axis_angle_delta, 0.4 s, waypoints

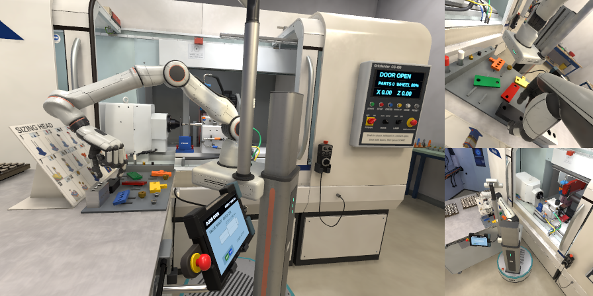R 383 438 991, 0 0 -100, -79 -62 0, 31, tips 21 30 177, 21 103 178, 9 62 106, -14 57 94, -30 55 85. Base. Camera -393 911 1273, 49 -85 -20, -86 -51 4

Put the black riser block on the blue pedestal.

position: -0.4 -0.1 -3.5; gripper: 3.2; thumb: 0.0 0.0 0.0; index: 0.0 0.0 0.0; middle: 0.0 0.0 0.0; ring: 0.0 0.0 0.0; little: 0.0 0.0 0.0
base: 0.0 0.0 0.0
